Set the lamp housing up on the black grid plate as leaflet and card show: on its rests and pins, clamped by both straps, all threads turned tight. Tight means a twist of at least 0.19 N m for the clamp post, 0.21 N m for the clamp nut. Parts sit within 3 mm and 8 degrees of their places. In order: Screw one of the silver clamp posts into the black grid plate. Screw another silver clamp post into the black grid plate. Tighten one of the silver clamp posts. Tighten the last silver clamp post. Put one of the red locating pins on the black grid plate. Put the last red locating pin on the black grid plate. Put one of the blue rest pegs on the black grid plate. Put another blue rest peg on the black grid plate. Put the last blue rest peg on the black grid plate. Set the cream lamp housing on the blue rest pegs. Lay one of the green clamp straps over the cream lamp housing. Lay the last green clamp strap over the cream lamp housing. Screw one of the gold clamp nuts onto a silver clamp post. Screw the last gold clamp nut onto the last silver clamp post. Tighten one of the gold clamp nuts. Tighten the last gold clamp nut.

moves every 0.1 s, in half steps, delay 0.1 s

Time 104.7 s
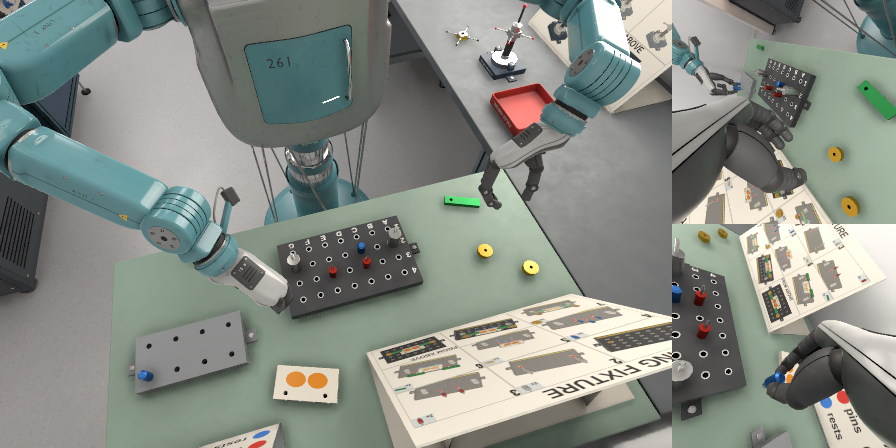C559 R474647301499600500581501442003t515533624i516559625m507544563e390570334 L574636341516591461599487511039t515480625i523426625m506427625e607593427

R586498560499530499500
R584500562499530499500
R579506562500530497500e584522481
R573516557501526499500
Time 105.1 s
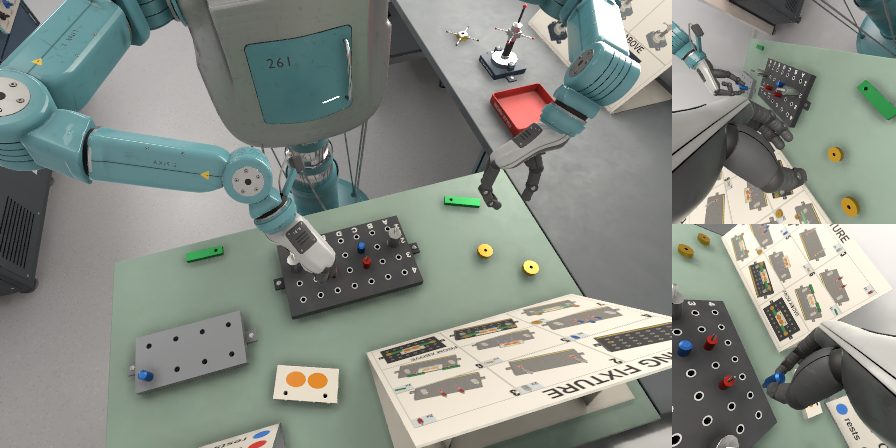C559 R491647314500600500567500425003t515533624i516559625m507544563e405575329 L574636341516591461599487511039t515480625i523426625m506427625e607594427

R558534543500520500500
R541552532500514500500
R521560519500508500500
R508554509
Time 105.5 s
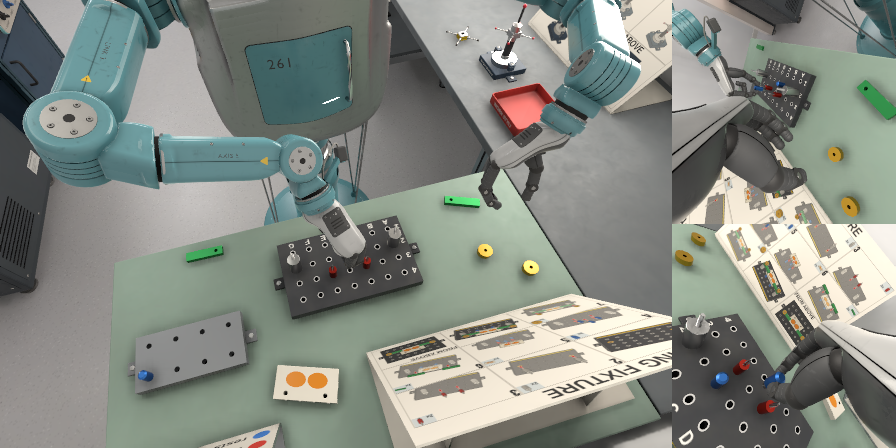C559 R501657322500600500558500418003t515533624i516559625m507544563e418584329 L574636341516591461599487511039t515480625i523426625m506427625e607594427

R501534501
R500512500
hold
hold
R500502500497500497500
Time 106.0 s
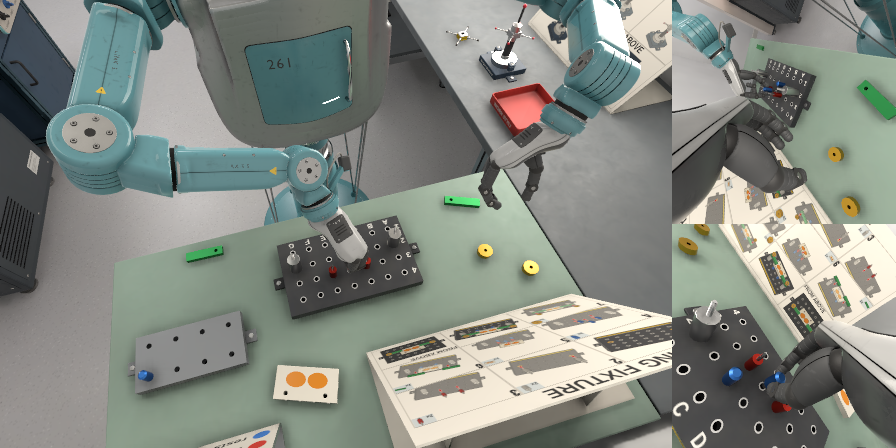C559 R501661322500600500558500418003t515533624i516559625m507544563e419587329 L574636341516591461599487511039t515480625i523426625m506427625e607594427

R500506500496500496500
R500508500
R500508500499500499500e504500501
R500508500t502510498m500501500
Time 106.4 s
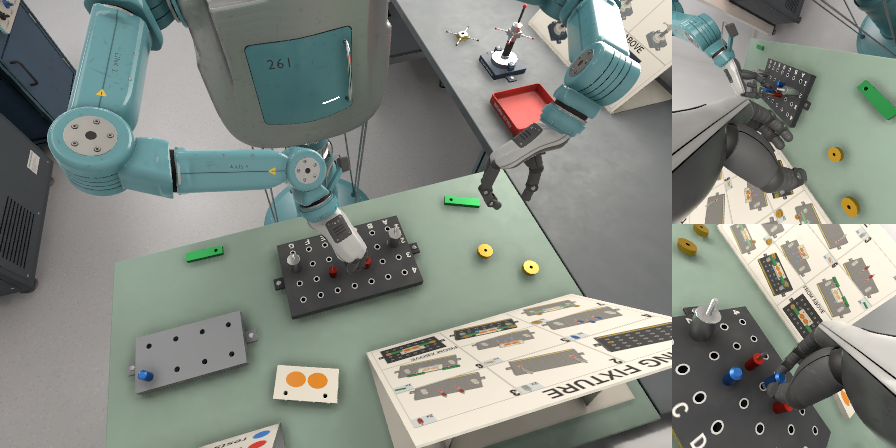C559 R501662322502600498558498418003t515533624i516559625m507544563e419588329 L574636341516591461599487511039t515480625i523426625m506427625e607594427

R500508500
R500512500
R500514500
R500512500
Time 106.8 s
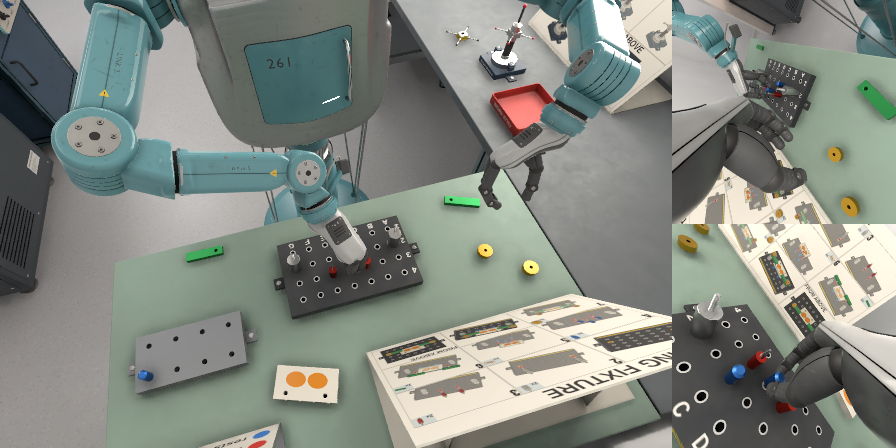C559 R501664322502600498558497418004t516534624i516559625m507545563e419589330 L574636341516591461599487511039t515480625i523426625m506427625e607593427

R500510500
hold
hold
hold
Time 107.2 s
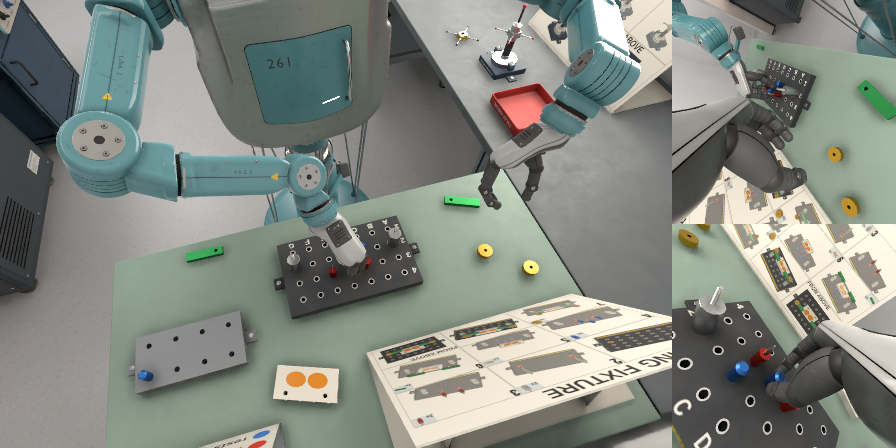C559 R501666322502600498558497418004t516534624i516559625m507545563e419590330 L574636341516591461599487511039t515480625i523426625m506427625e607593427

Re495516503
Re482548511
Re474572520
Re475580528
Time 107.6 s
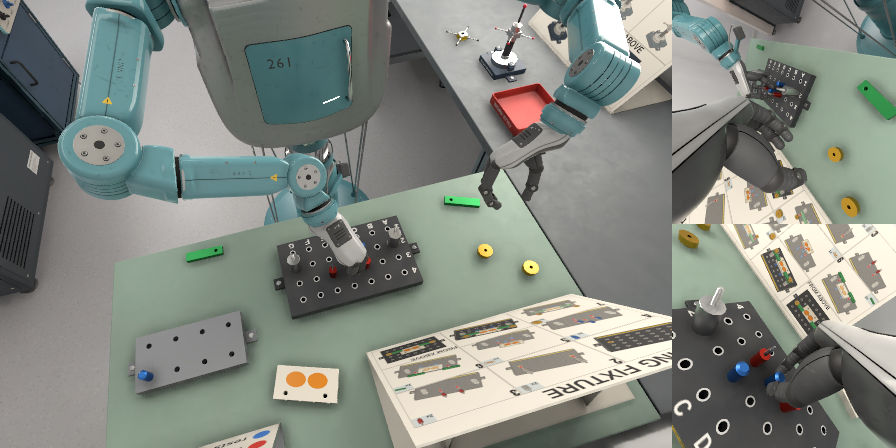C559 R501666322502600498558497418004t516534624i516559625m507545563e416598332 L574636341516591461599487511039t515480625i523426625m506427625e607594427

Re481580534
Re487578539
Re492576542
Re497574546
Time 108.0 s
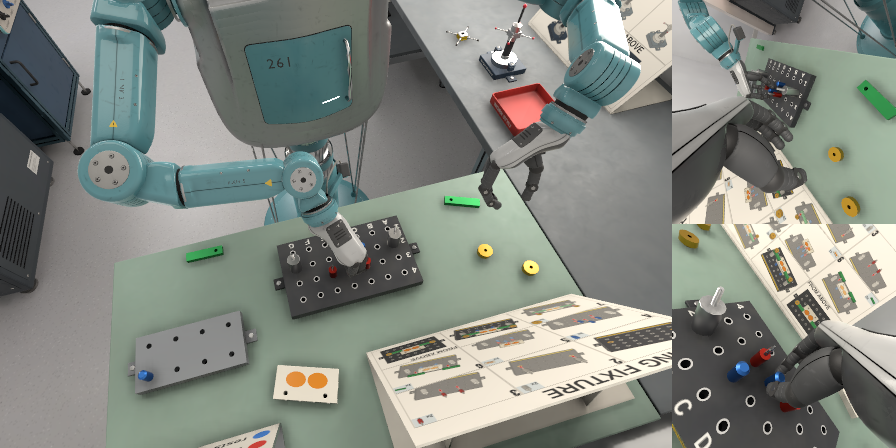C559 R501666322502600498558498418004t516534624i516559625m507545563e412615340 L574636341516591461599487511039t515480625i523426625m506427625e607593427

Re503572551
Re509570556
Re516566560
Re522562563
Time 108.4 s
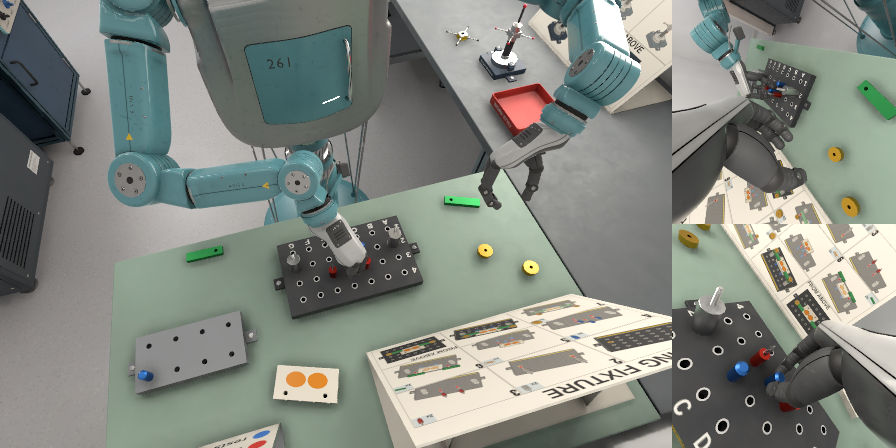C559 R501666322502600498558497418004t516534624i516559625m507545563e414629351 L574636341516591461599487511039t515480625i523426625m506427625e607593427

Re526558566
Rt501507498i501493498e529548561
Rt500502499i500498499
R500500500t500499500i500501500
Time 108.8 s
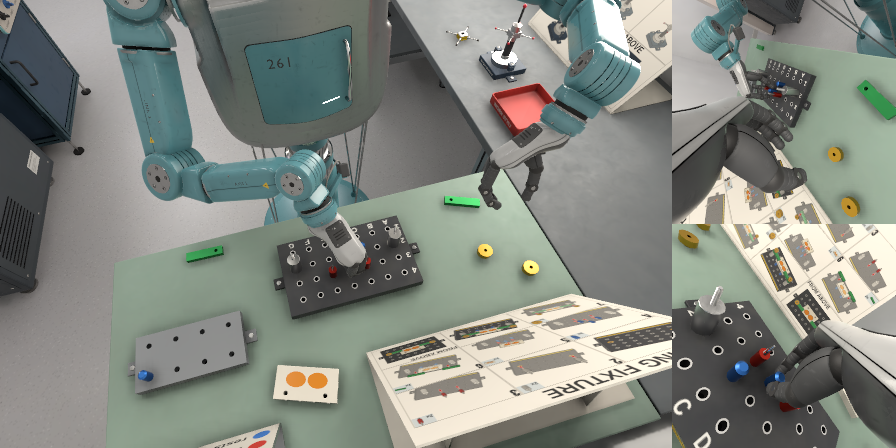C559 R501666322502600498558497418004t516534624i516560625m507545563e418639362 L574636341516591461599487511039t515480625i523426625m506427625e607594427

Rt500498500i500501500
Rt500498500i500502500
Rt500498500i500502500
R500494500t500496500i500504500m500500502
